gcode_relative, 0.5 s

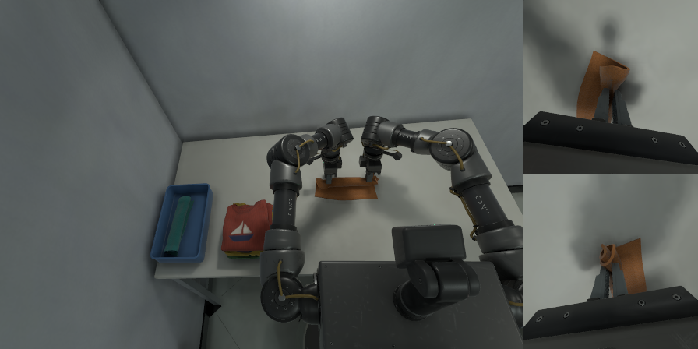R 582 -59 45, -18 0 -98, -98 0 18, 8. L 579 100 46, -18 0 -98, 98 0 -18, 8. Base. Camera -62 203 1074, 55 14 -83, 5 -99 -14

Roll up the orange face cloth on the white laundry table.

T1 G91 G1 X4.2 Y-0.4 Z7.1 A0.7 B-13.8 C-0.1 S4.1
T2 G91 G1 X3.2 Y0.6 Z7.1 A-0.7 B-13.9 C0.2 S4.0
